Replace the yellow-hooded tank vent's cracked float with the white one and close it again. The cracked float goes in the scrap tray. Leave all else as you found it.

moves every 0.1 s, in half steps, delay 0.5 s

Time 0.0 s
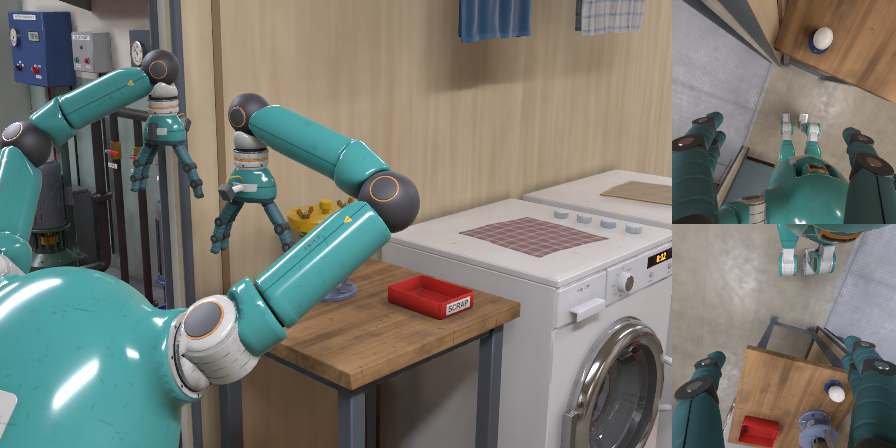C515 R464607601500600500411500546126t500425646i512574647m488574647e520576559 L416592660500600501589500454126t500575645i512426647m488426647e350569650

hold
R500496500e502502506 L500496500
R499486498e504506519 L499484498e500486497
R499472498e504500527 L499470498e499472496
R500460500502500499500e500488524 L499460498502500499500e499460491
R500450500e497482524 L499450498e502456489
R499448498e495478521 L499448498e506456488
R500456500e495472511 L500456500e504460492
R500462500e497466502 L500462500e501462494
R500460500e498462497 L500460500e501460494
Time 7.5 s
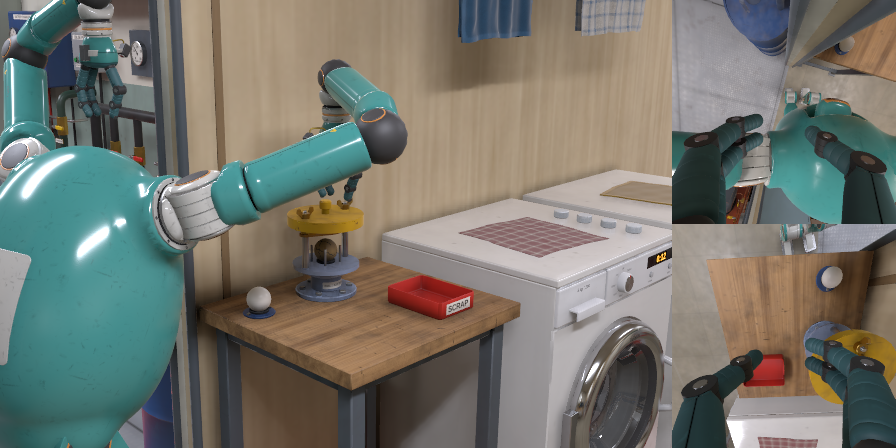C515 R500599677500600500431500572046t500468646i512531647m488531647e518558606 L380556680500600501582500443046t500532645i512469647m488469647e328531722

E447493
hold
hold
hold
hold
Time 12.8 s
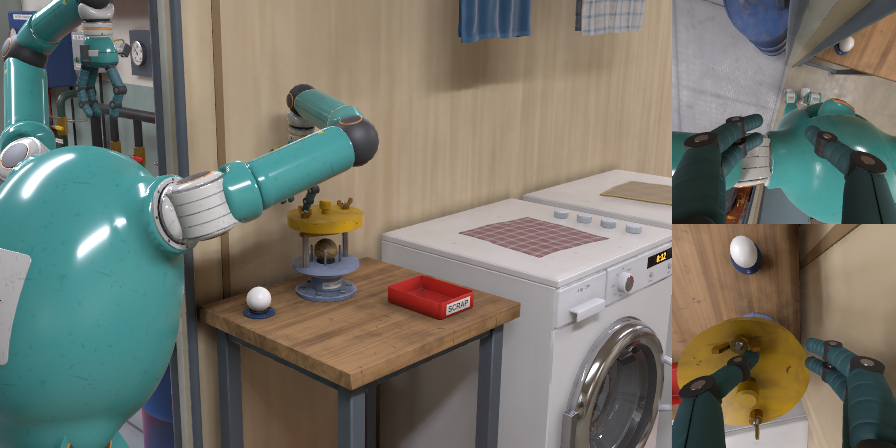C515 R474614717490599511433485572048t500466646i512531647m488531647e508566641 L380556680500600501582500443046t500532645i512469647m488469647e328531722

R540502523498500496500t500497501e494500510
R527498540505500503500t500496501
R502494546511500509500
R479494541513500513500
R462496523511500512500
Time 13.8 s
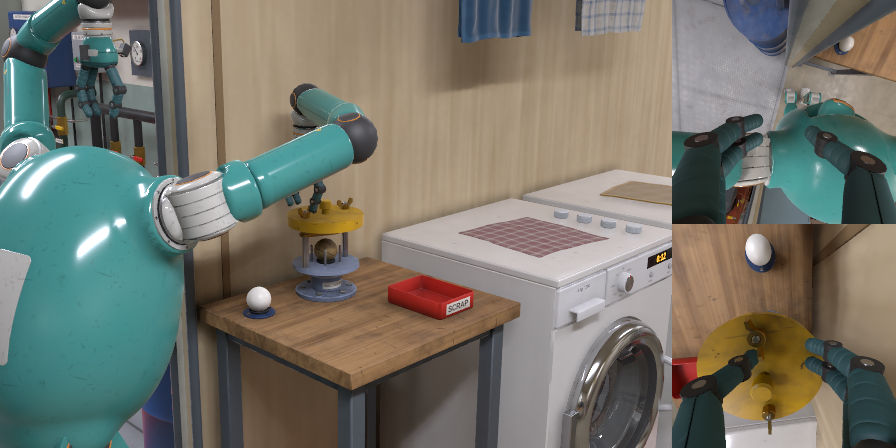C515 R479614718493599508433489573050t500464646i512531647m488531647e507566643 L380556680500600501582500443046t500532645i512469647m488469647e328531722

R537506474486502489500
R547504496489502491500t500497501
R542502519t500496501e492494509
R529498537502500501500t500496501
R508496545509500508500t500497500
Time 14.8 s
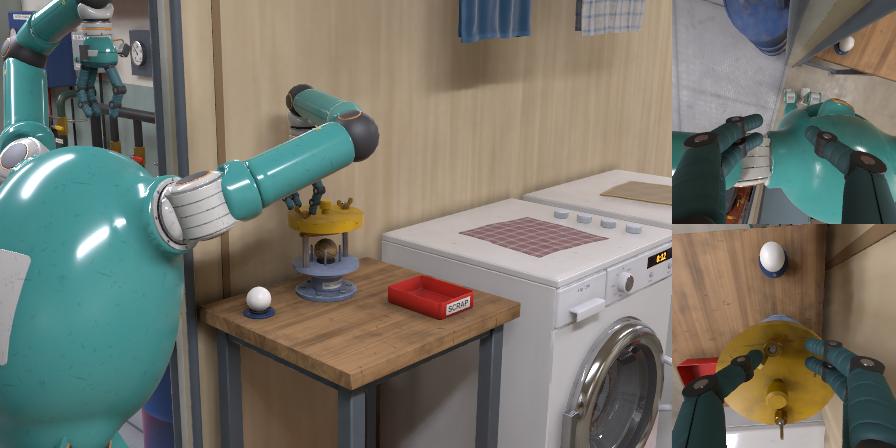C515 R481614713498600502432497574048t500466646i512531647m488531647e507564642 L380556680500600501582500443046t500532645i512469647m488469647e328531722

R487502452491502492500
R510504454486502489500
R534506472486502489500
R547506492489500491500t500497501
R545502514e495498508
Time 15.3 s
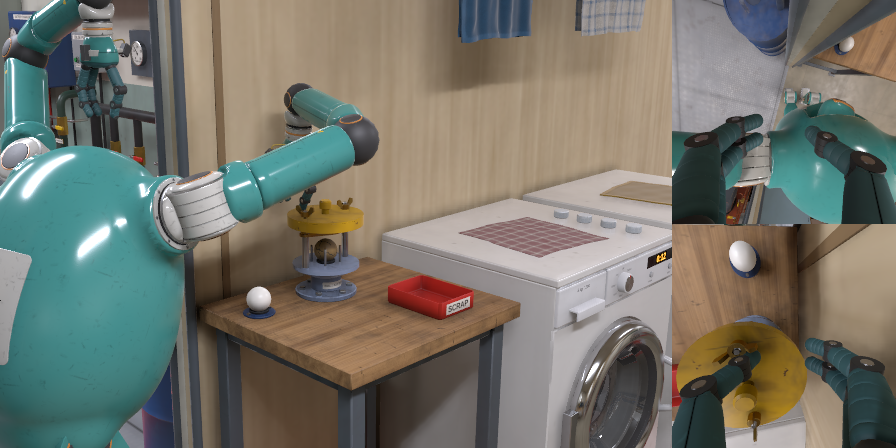C515 R473614716490599511432485572048t500466646i512531647m488531647e508565641 L380556680500600501582500443046t500532645i512469647m488469647e328531722

R533500534500500500500t500496501e489496514
R510496544507500507500t500497501e489502517
R489494545514500511500
R468498529514500511500
R456494510513500510500
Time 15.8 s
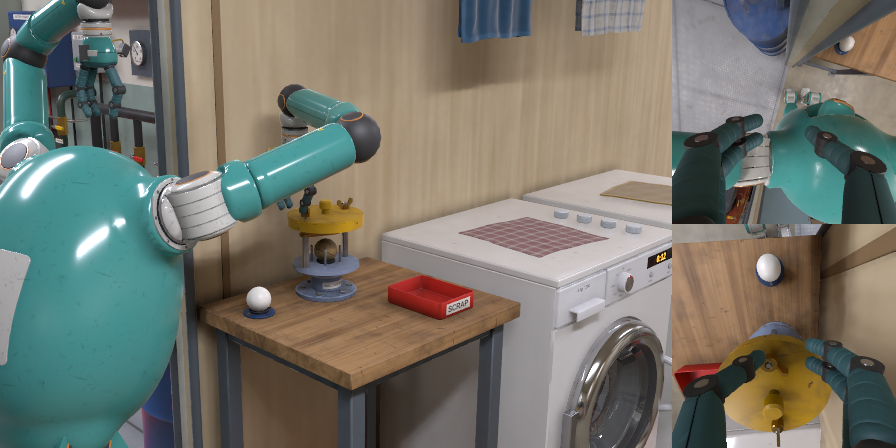C515 R479615709499600501432498573044t500470645i512531647m488531647e509564640 L380556680500600501582500443046t500532645i512469647m488469647e328531722

R457496485t500502499
R467500466500500500500
R489504458493500493500
R509504459487500490500
R530504471486500489500
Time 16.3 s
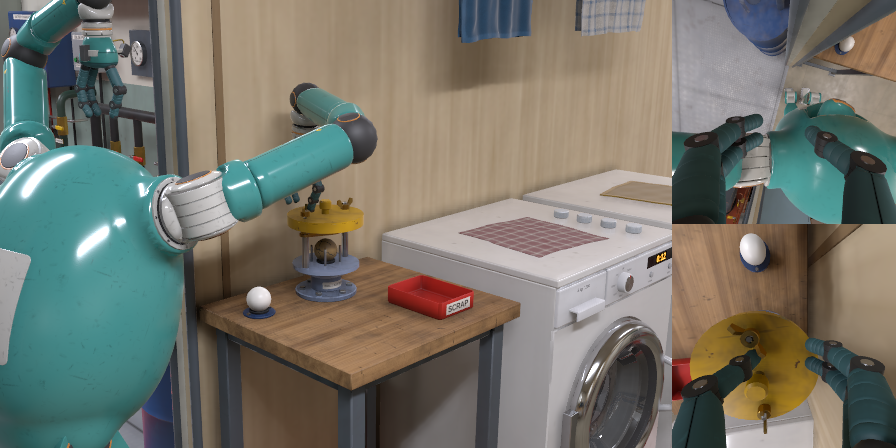C515 R477614718492599510433487573048t500466646i512531647m488531647e507565643 L380556680500600501582500443046t500532645i512469647m488469647e328531722

R542504489487500490500
R543502510
R536500529
R518500535503500502500
R504500528505498503500e493500512
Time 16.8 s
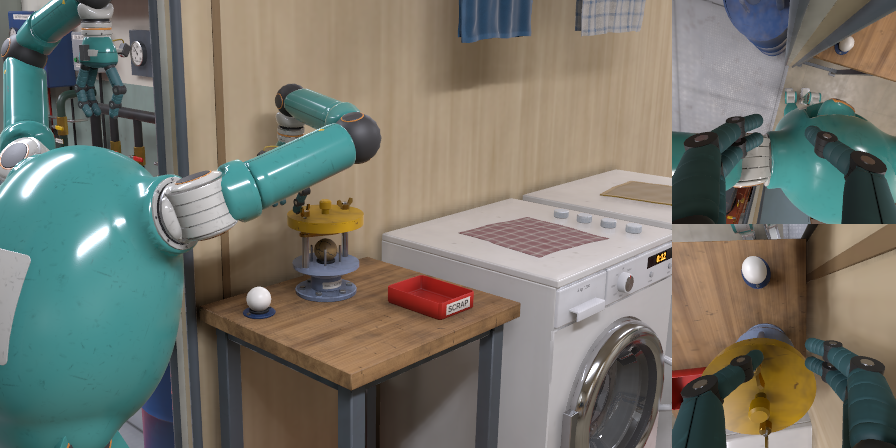C515 R473614709496600506432493573046t500468645i512531647m488531647e509564639 L380556680500600501582500443046t500532645i512469647m488469647e328531722

R506500506502500501500e498492499
R512504484498500496500e506498490
R511502483498500496500e507500488
Re503500495
hold
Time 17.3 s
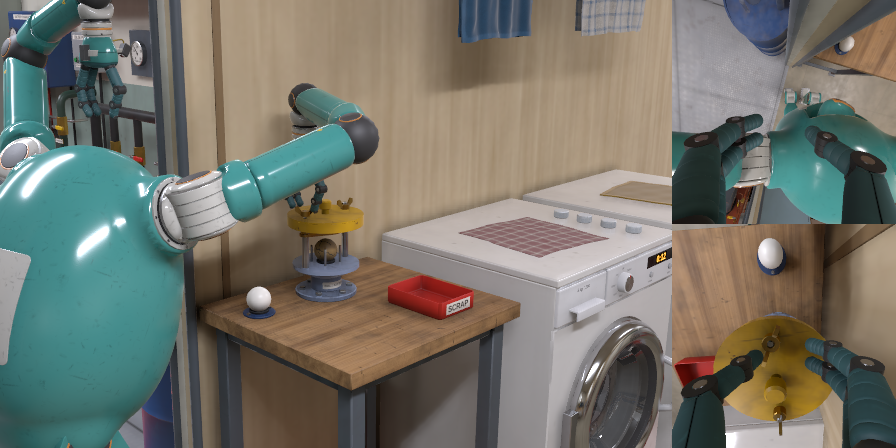C515 R482614714498600503432497573046t500468645i512531647m488531647e507565642 L380556680500600501582500443046t500532645i512469647m488469647e328531722

hold
R494506480498500499500t500504500i500496500m500496500
R490514463497500498500t500511500i500488500m500488500
R492512471t500511500i500488500m500488500
Rt500511500i500488500m500488500
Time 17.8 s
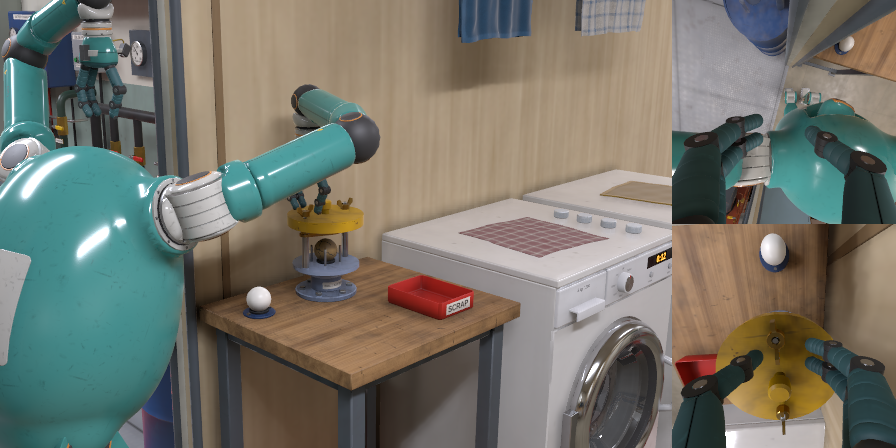C515 R484615712499600502432498573046t500468645i512531647m488531647e508564641 L380556680500600501582500443046t500532645i512469647m488469647e328531722

Rt500511500i500488500m500488500
Rt500503499i500498499m500498499
Rt500502500i500497500m500497500
Rt500502499i500498499m500497499
Rt500507498i500494498m500493498
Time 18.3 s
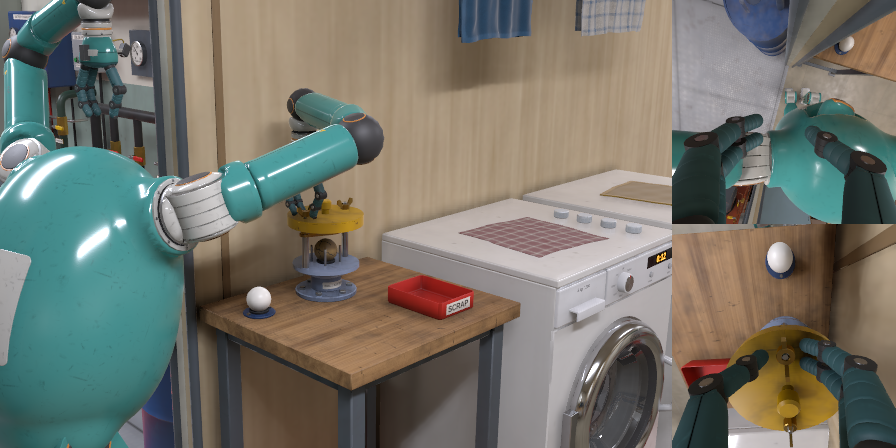C515 R482617707500600500432500573027t500478645i512521647m488521647e510565638 L380556680500600501582500443046t500532645i512469647m488469647e328531722

Rt500511496i500491497m500490497
R500496500t500512495
R500476500t500509497i500495499
R504456498t500507497i500497499m500492497
R515454488t500506498
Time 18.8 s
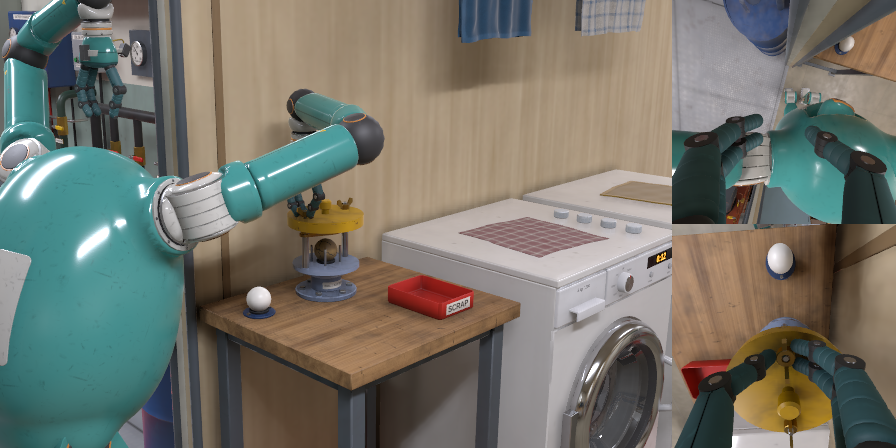C515 R482617707500600500432500573014t500484645i512514646m488515647e510565638 L380556680500600501582500443046t500532645i512469647m488469647e328531722

R531464472
R553488453
R570510437e535504425
R577528433e535510418
R577538433e531516420
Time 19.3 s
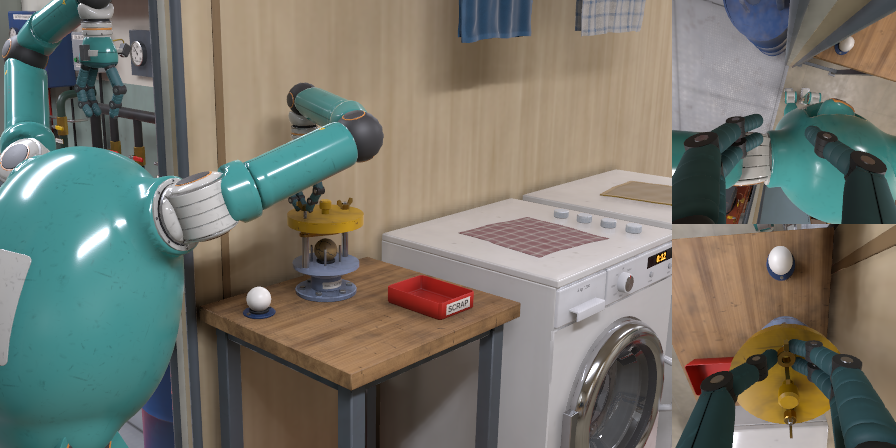C515 R483611707500600500432500573011t500485645i512512646m488515647e510562637 L380556680500600501582500443046t500532645i512469647m488469647e328531722

R574550433e526522420
R571550438
R569560439
R567562441
R564568443
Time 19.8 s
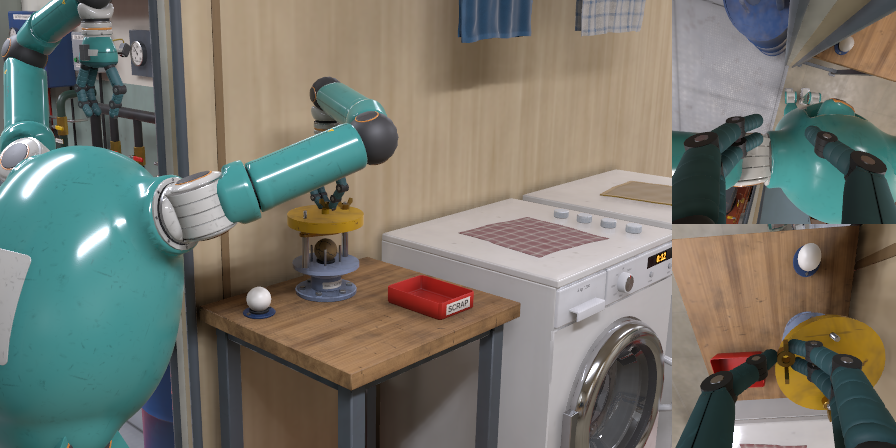C515 R499612692500600500432500573011t500485645i512512646m488515647e518564618 L380556680500600501582500443046t500532645i512469647m488469647e328531722

R562572446
R557578450
R552582454
R545590462e501518475
R538594469t500508497i500497499e502516485
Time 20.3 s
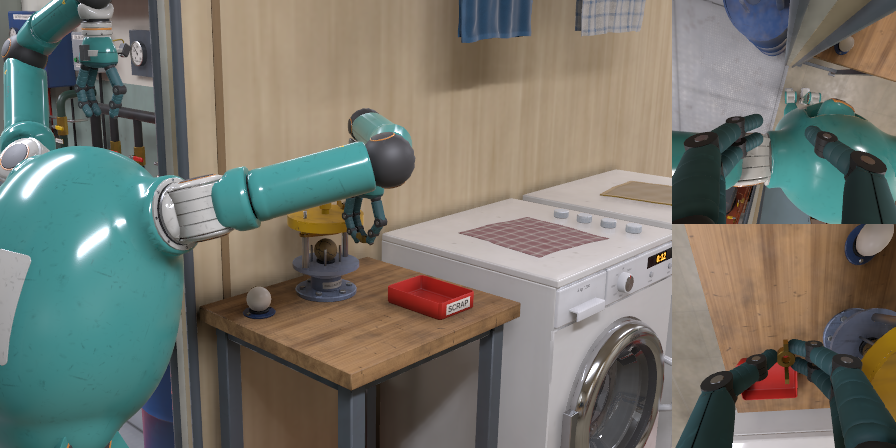C515 R518627675500600500432500573011t500485645i512512646m488515647e522570598 L380556680500600501582500443046t500532645i512469647m488469647e328531722

R523588481
R511578490t500509497i500496499m500491497
R505552496t500510496i500495498m500490496
R501530498t500507497i500497499m500492497
R499512502
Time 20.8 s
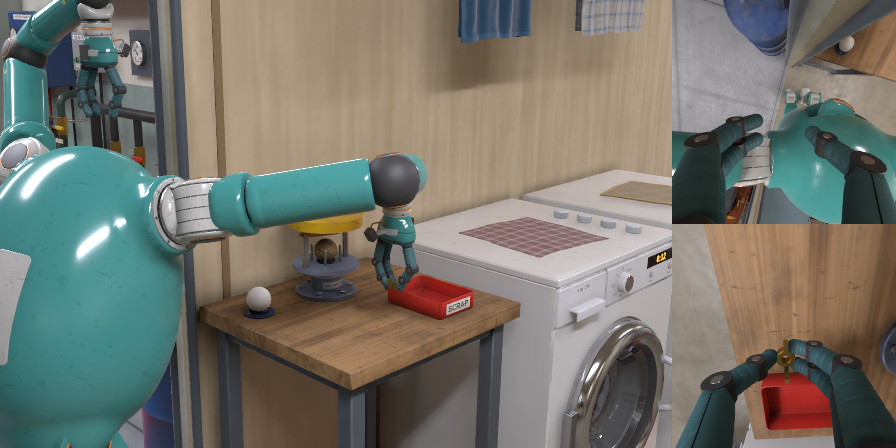C515 R532650662500600500432500573011t500485645i512512646m488515647e523575590 L380556680500600501582500443046t500532645i512469647m488469647e328531722

R499504502
hold
Rt500508497m500492497
Rt500507498m500494498
Rt500502499i500499499m500498499
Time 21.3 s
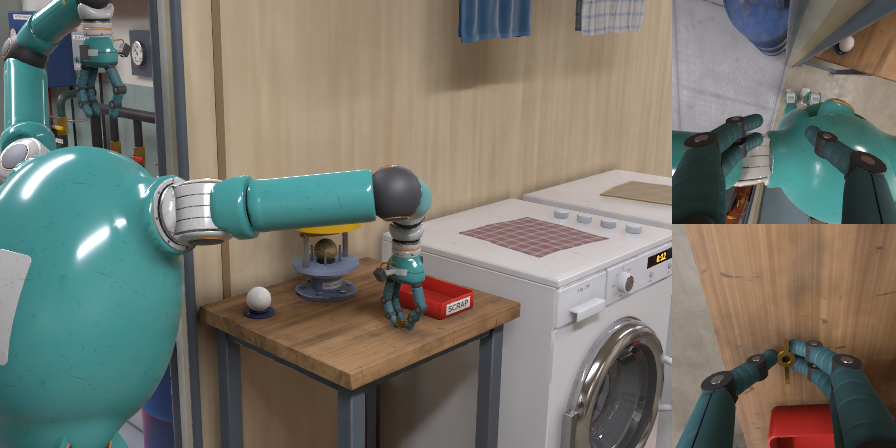C515 R535665660500600500432500573011t500485645i512512646m488514646e524580591 L380556680500600501582500443046t500532645i512469647m488469647e328531722

R500500500t500499500i500501500m500501500
R500498500t500498500i500502500m500502500
R500492500t500496500i500504500m500503500
R499472502t500496500i500505500m500504500
R499448502t500488500i500514500m500512500
R495424508t500487500i500515500m500513500
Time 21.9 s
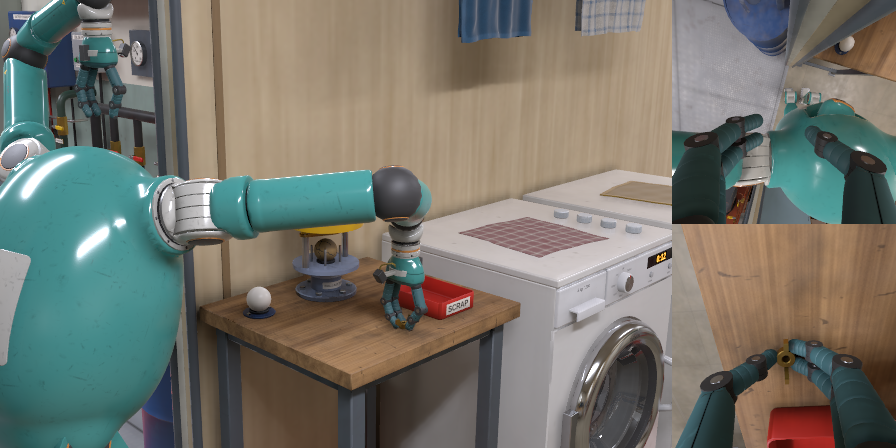C515 R535665660500600500432500573013t500484645i512512646m488515646e523580591 L380556680500600501582500443046t500532645i512469647m488469647e328531722

R490410520i500513501m500511500
R483406534
R479410546
R475414555e500476545
R471420562e499478558
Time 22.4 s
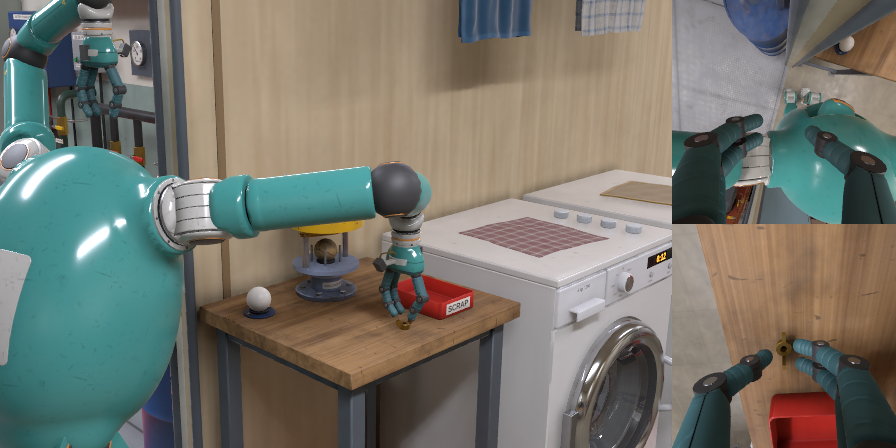C515 R534655661500600500432500573034t500474645i512524646m488525647e523577590 L380556680500600501582500443046t500532645i512469647m488469647e328531722

R469426568e495480565
R467434572t500500501e492482573
R465434575
R464440577
R464442581
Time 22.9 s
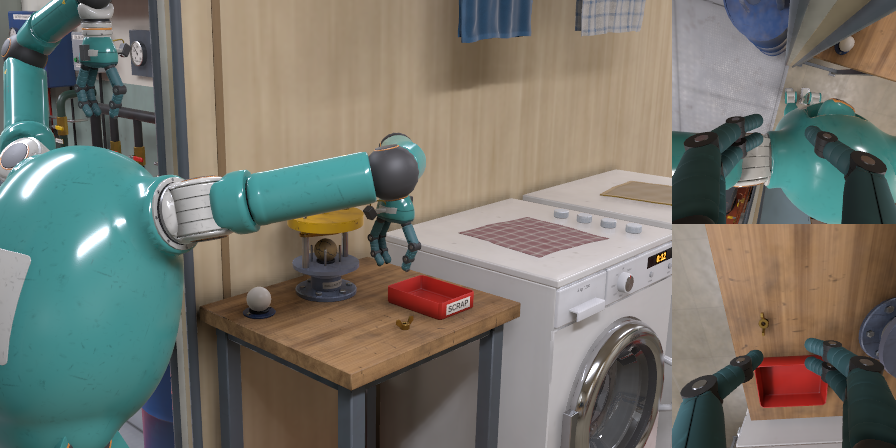C515 R528631674500600500432500573046t500468645i512531647m488531646e522571599 L380556680500600501582500443046t500532645i512469647m488469647e328531722

R462448584
R461454586
R460460588
R458468590e441480591
R458478590
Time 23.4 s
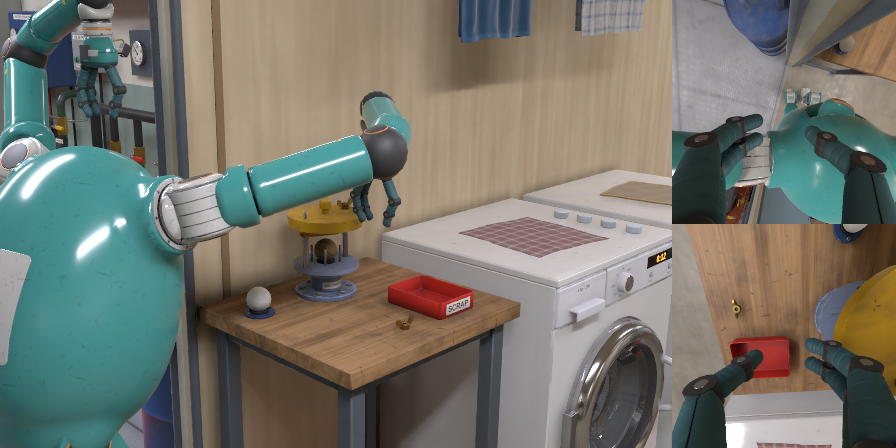C515 R519613695500600500432500573046t500468646i512531647m488531646e518566621 L380556680500600501582500443046t500532645i512469647m488469647e328531722

R462496584
R466516573
R479540548
R491556525
R499550509
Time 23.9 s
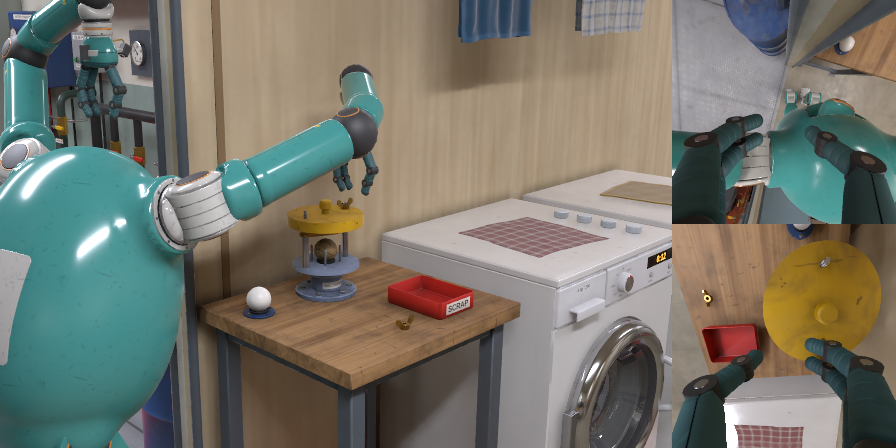C515 R508604719500600499432500573046t500468646i512531647m488531646e503562646 L380556680500600501582500443046t500532645i512469647m488469647e328531722

R500534504
R500518500
hold
hold
hold
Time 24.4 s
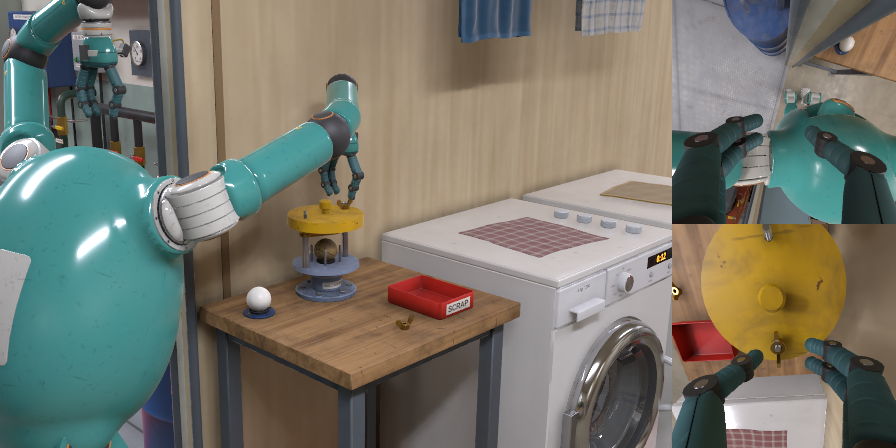C515 R502613730500600499432500573046t500468646i512531647m488531646e495567657 L380556680500600501582500443046t500532645i512469647m488469647e328531722

hold
R506500509502500501500
R511500516
R509500524504500505500
R502498532507500507500
R486496534511500509500
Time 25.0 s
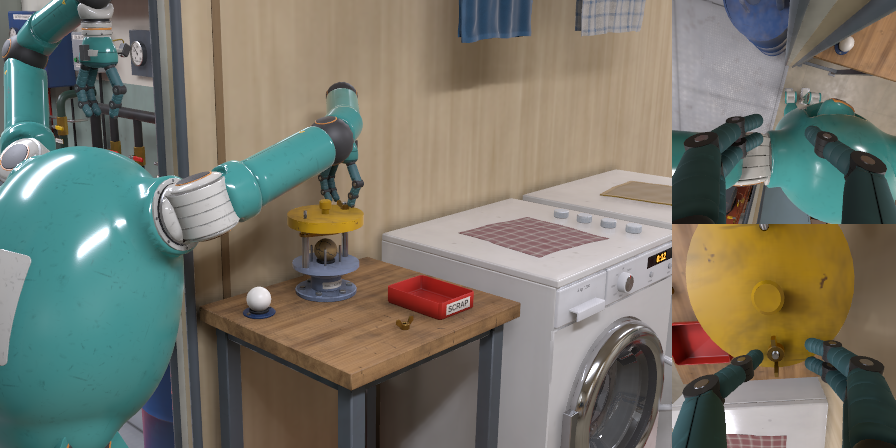C515 R502616730500600500432500573046t500468646i512531647m488531646e496569657 L380556680500600501582500443046t500532645i512469647m488469647e328531722

R471494531513500510500
R458494514513500510500t500502499
R453496492509500508500e544494464
R462498470501500503500t500503499e543492461
R478502456493500496500e534490465
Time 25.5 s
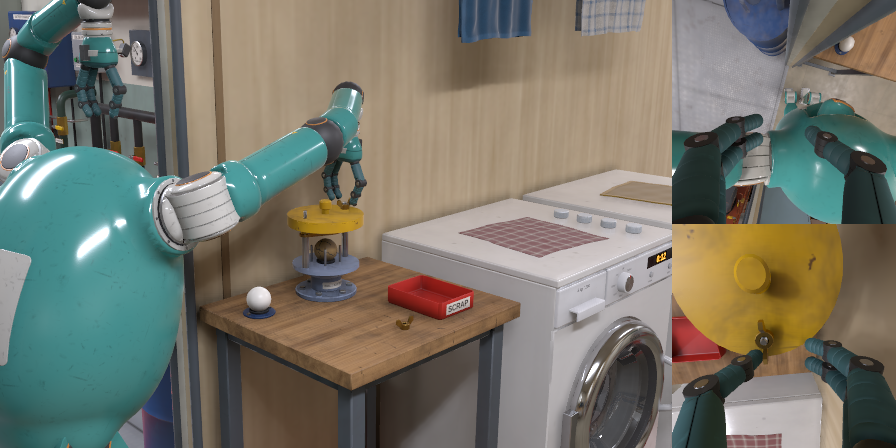C515 R503615737495600505432493573048t500466646i512531647m488531646e490570662 L380556680500600501582500443046t500532645i512469647m488469647e328531722

R502506454487500490500
R528504463487500487500
R544506483487502490500t500497501
R549504505490502494500
R539500529498500499500t500496501
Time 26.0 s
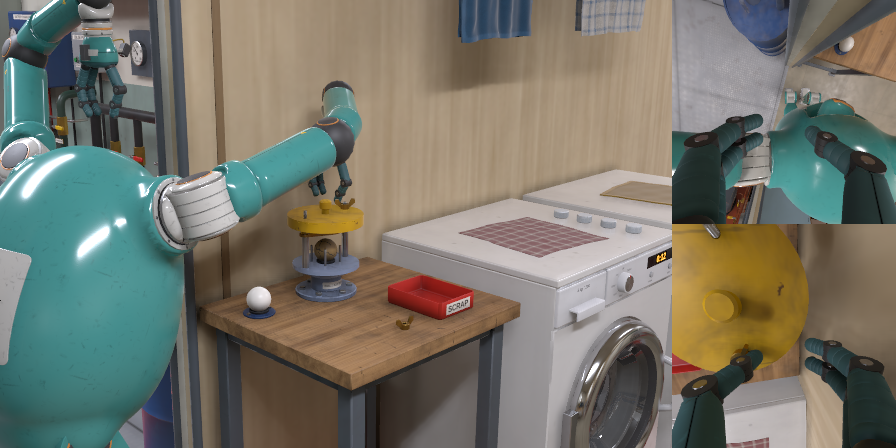C515 R494615734491599509432487572044t500470645i512531647m488531646e498569655 L380556680500600501582500443046t500532645i512469647m488469647e328531722

R520498543507500504500
R496496545511500509500t500498500
R477494537514498511500
R460494520513498510500t500502499
R454496498509500508500t500504499
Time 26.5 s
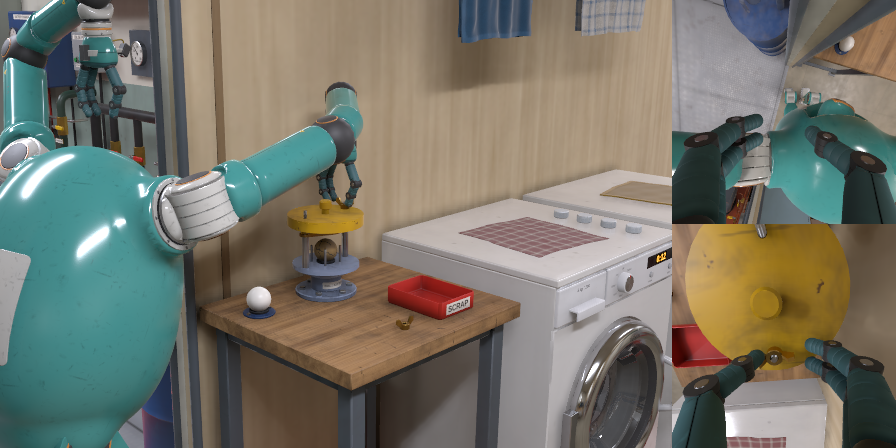C515 R503615732499600501432499574046t500468646i512531647m488531646e495569658 L380556680500600501582500443046t500532645i512469647m488469647e328531722

R458500474502500504500t500505499
R471502456495500497500t500503500e541490457
R496502453489500491500t500503500
R523506460486502489500
R542508479487502490500t500498501
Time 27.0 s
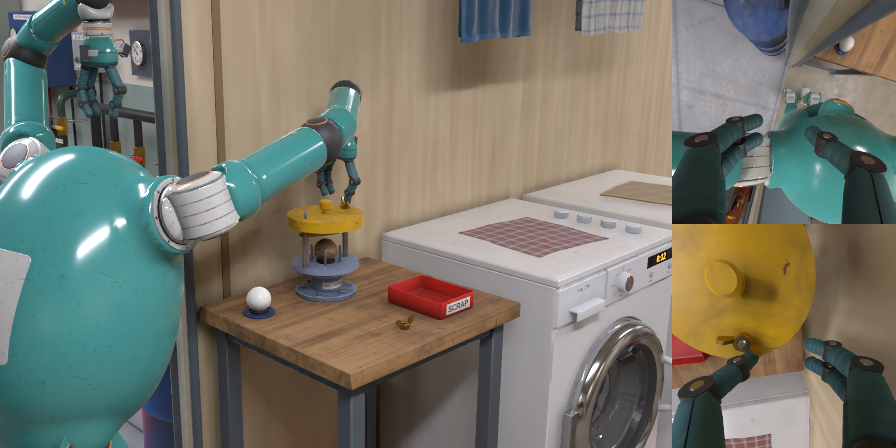C515 R497614739490599511432485572049t500465645i512531647m488531646e493570660 L380556680500600501582500443046t500532645i512469647m488469647e328531722

R549504500491502492500
R540500523497500498500t500496501
R525498539503500502500t500496500
R500496545509500508500t500497500
R479494541514500511500
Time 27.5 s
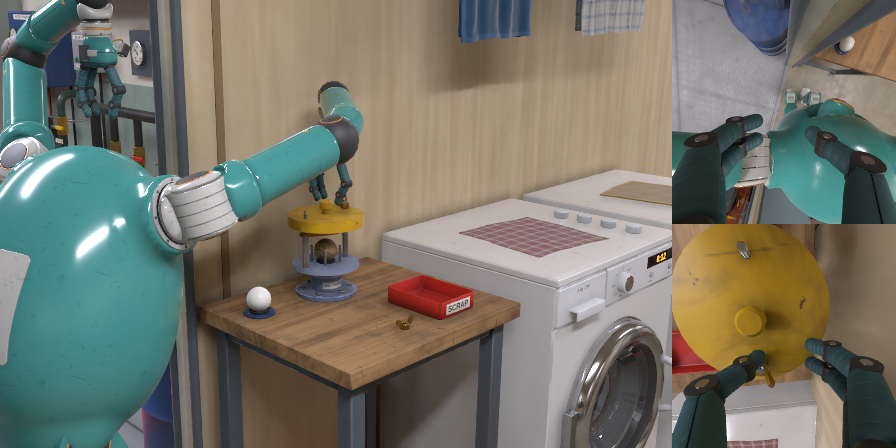C515 R498615730497600503432496573043t500472645i512531647m488531646e499568654 L380556680500600501582500443046t500532645i512469647m488469647e328531722

R464494524514498511500t500502500
R454496502511498509500
R457498478503500502500t500505499
R467502458495502497500t500504499e540490462
R494502454490502494500
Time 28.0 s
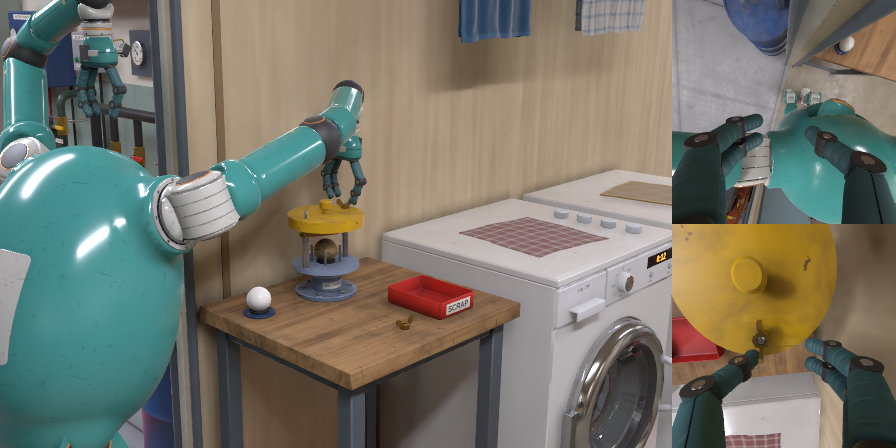C515 R502614738493600507433491573050t500464646i512531647m488531646e489569662 L380556680500600501582500443046t500532645i512469647m488469647e328531722

R516506456487500490500t500501500
R537506474486500489500
R547506496489502491500t500497501
R541502521t500496501
R531500538503500502500t500496501
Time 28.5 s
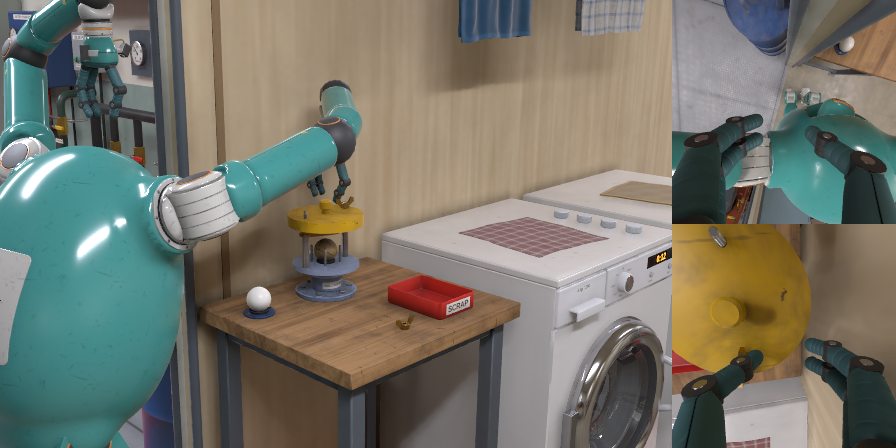C515 R494614733493599508432489573043t500471645i512531647m488531646e498568654 L380556680500600501582500443046t500532645i512469647m488469647e328531722

R508496545509500508500t500497501
R484494542513498510500t500499500
R464494527514498511500
R455496508513500510500
R457498483504500505500t500504500
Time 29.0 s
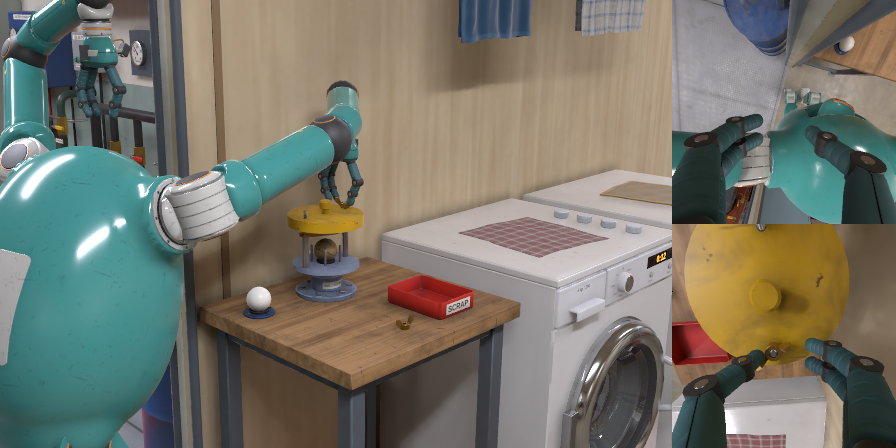C515 R504615733498600502432497574047t500468646i512531647m488531646e493569659 L380556680500600501582500443046t500532645i512469647m488469647e328531722

R463500461496500500500t500504500e540488459
R487502452493502493500e534488467
R510504454487502490500t500502500e520492479
R535508470486502489500t500499500e502496497
R547504492487500490500
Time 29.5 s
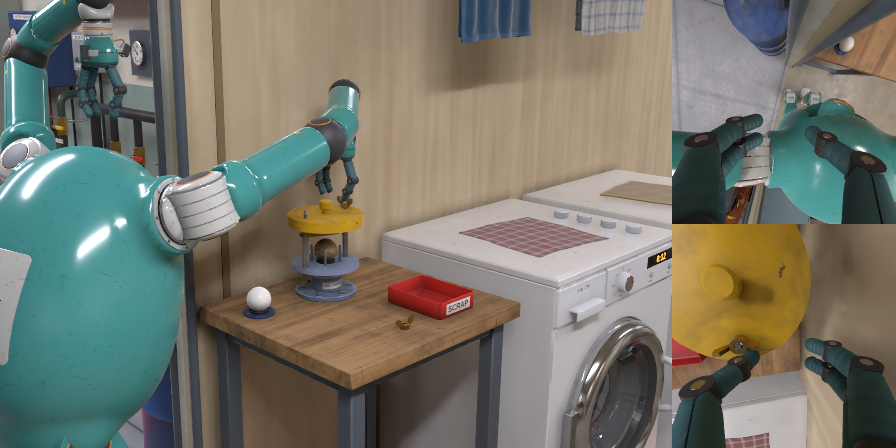C515 R496614738490599511432485572048t500466646i512531647m488531646e495570658 L380556680500600501582500443046t500532645i512469647m488469647e328531722

R544502516493500496500t500496500
R533500534502500501500
R510498544507500507500t500497500
R489496545513500510500t500499500
R469494530514500511500
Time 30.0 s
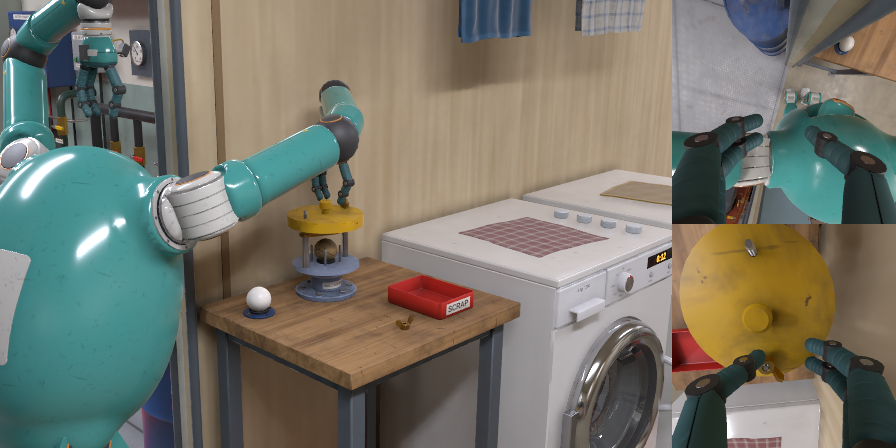C515 R500614729499600501432498573043t500471645i512531647m488531646e498567655 L380556680500600501582500443046t500532645i512469647m488469647e328531722

R458494511513500510500t500501500
R457498485t500502500
R467500466500500500500
R488504455494500494500e537488467
R510504457487500490500
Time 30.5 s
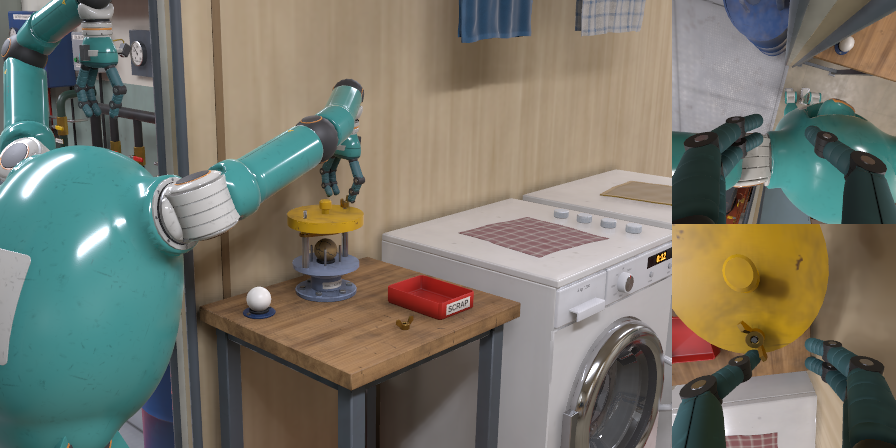C515 R500614739492599508433489573048t500466646i512531647m488531646e489569662 L380556680500600501582500443046t500532645i512469647m488469647e328531722

R530504471486500489500
R542504489487500490500
R542504512
R535500531
R518498535503498502500
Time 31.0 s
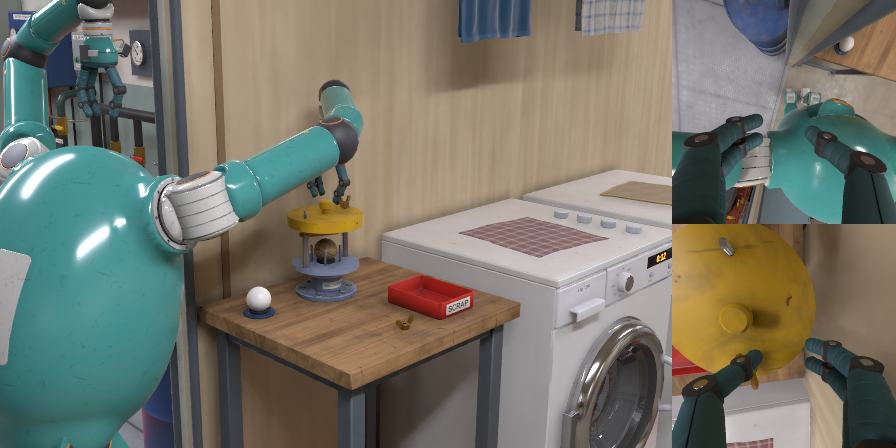C515 R495614731494600506432492573046t500468646i512531647m488531646e499568653 L380556680500600501582500443046t500532645i512469647m488469647e328531722

R504498528507498504500
R506502506502500501500
R512506484498500496500
R511504483498500496500
hold
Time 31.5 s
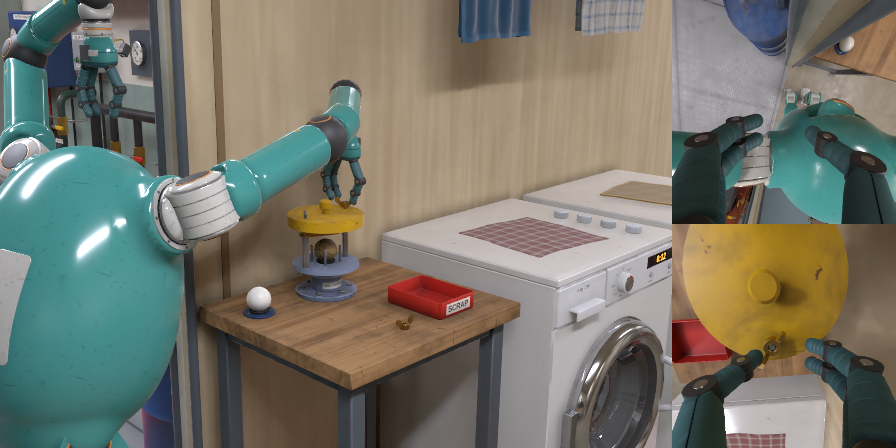C515 R504614734498600501432497573046t500468646i512531647m488531646e491569661 L380556680500600501582500443046t500532645i512469647m488469647e328531722

R500500500
hold
R499502497498500499500t500504500i500496500m500496500
R494508480t500512500i500488500m500488500
R491516466497500498500t500512500i500488500
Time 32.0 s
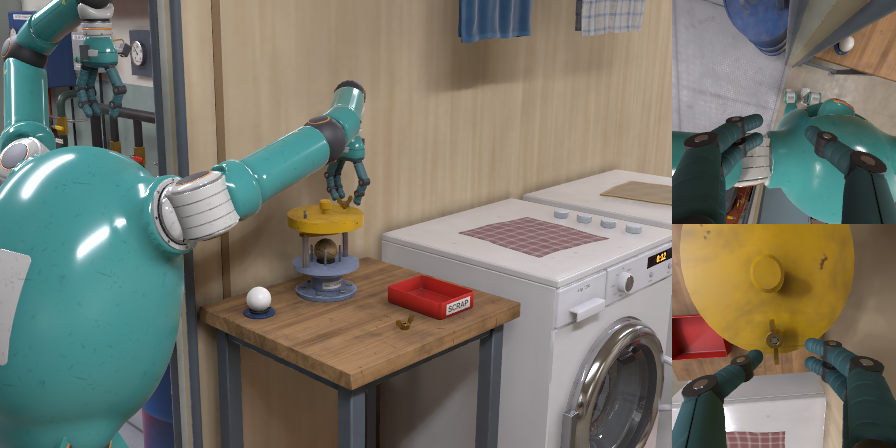C515 R506615733498600502432498573046t500468646i512531647m488531646e493569660 L380556680500600501582500443046t500532645i512469647m488469647e328531722

R494512472t500512500i500488500m500488500
R497504489t500511500i500488500m500488500
R498500499t500504499i500497499m500497499
Rt500508497i500493498m500494498
Rt500510495i500493497m500493497
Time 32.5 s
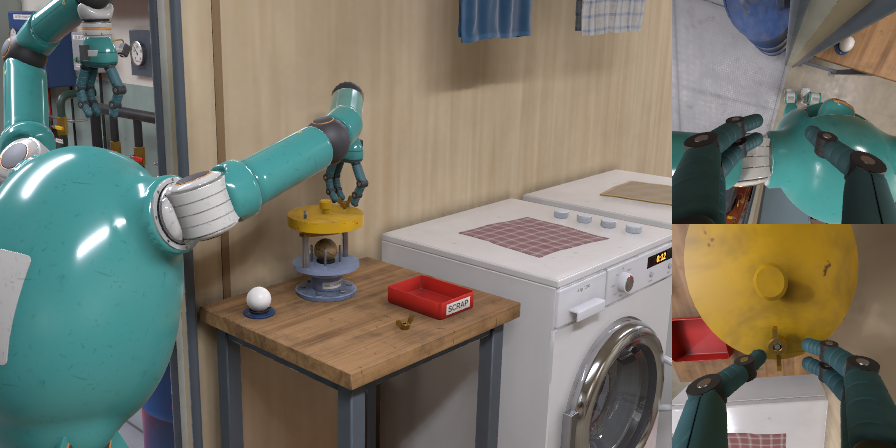C515 R505617729500600500432500573029t500477646i512522647m488523647e498569656 L380556680500600501582500443046t500532645i512469647m488469647e328531722

Rt500510496
Rm500492498
Rt500507498i500496499m500493498
R500496500t500506498i500497499
R500478500
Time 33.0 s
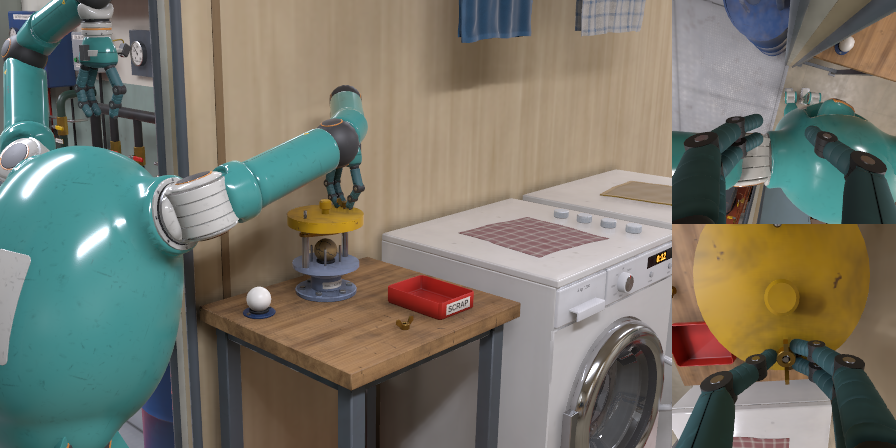C515 R504617728500600500432500573012t500485645i512513646m488516646e499569654 L380556680500600501582500443046t500532645i512469647m488469647e328531722

R501454498e488472500
R503438488
R510436473
R519452451
R525476429
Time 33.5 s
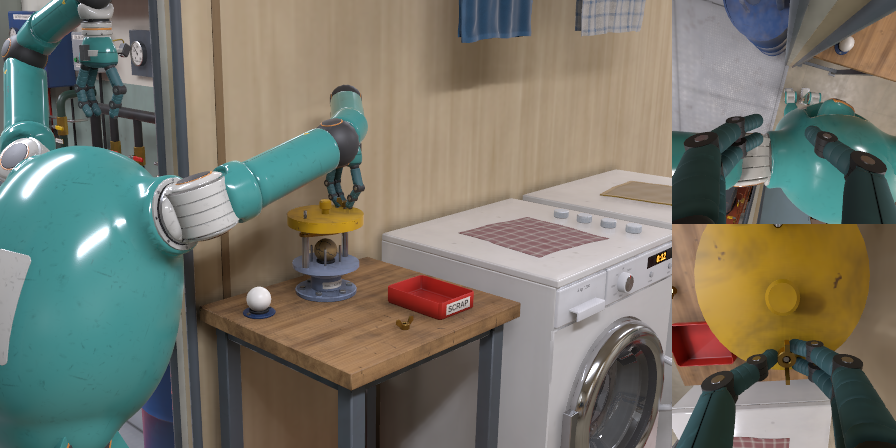C515 R505615728500600500432500573012t500486645i512513646m488515646e499569654 L380556680500600501582500443046t500532645i512469647m488469647e328531722

R531508416
R533532412500500500500t500507497i500496498e563510407
R531552416e554516409
R527564423t500509497i500495498m500492497e543520419
R524576430t500507497i500496498
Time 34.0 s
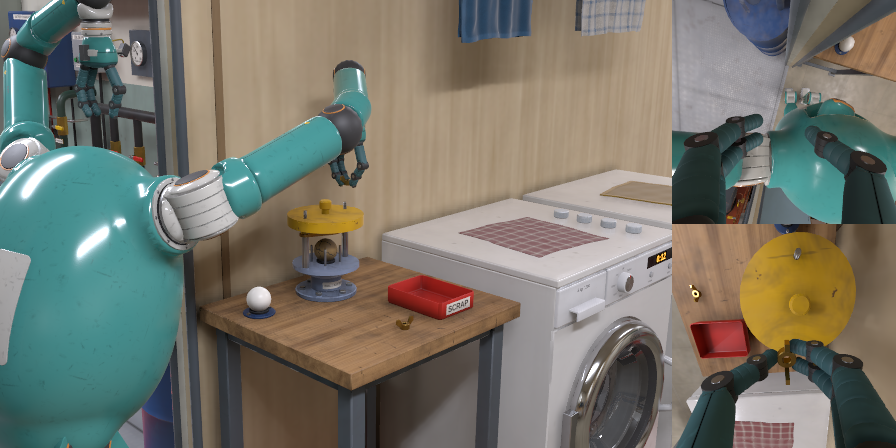C515 R508602718500600500432500573012t500486645i512513646m488515646e504562645 L380556680500600501582500443046t500532645i512469647m488469647e328531722

R524580439t500508497i500495498
R521590447t500507497i500496498
R517592457t500506498i500497499m500493498
R513596464
R512600470e510532473
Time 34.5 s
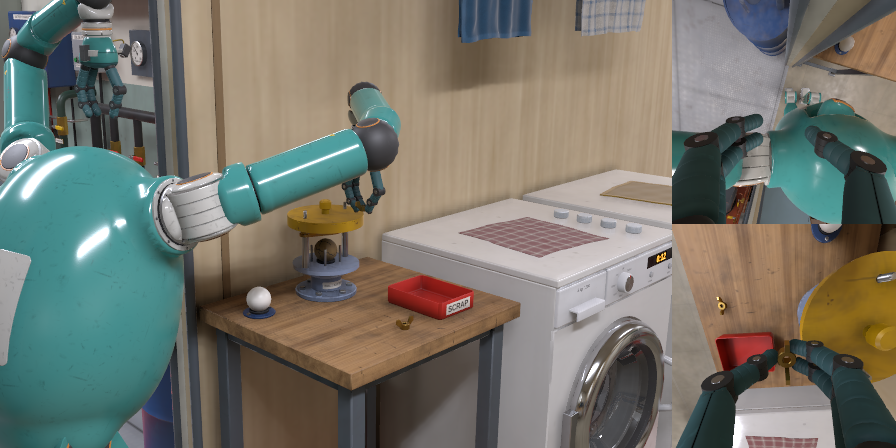C515 R516617696500600500432500573011t500486645i512512646m488515646e518567622 L380556680500600501582500443046t500532645i512469647m488469647e328531722

R509602478e507530485
R507600485t500507497m500493497e505534496
R503590492t500508497i500495499m500492497e503534502
R502574497t500509497m500491497
R501550498t500510496i500494498
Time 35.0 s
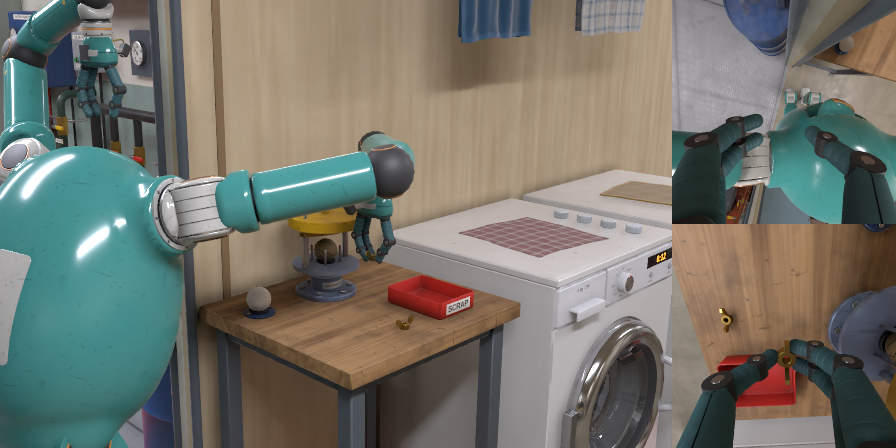C515 R520642684500600500432500573012t500486645i512513646m488515646e522576610 L380556680500600501582500443046t500532645i512469647m488469647e328531722

R500528500m500491496
R500512500t500510496i500493497m500489496
Rt500509497i500495498m500491497
R500502500500502500500i500494498m500490497
Rt500510496m500489496
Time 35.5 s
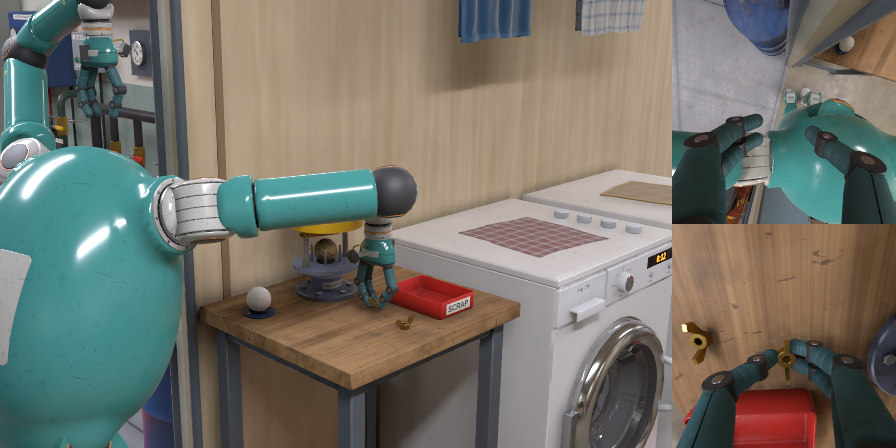C515 R521664682500600500431500573011t500486645i512512646m488515646e523584610 L380556680500600501582500443046t500532645i512469647m488469647e328531722

hold
Rt500508497i500495498m500492497
Rt500503499i500498499m500497499
R500500500t500499500i500501500m500501500
R500498500t500498500i500502500m500502500
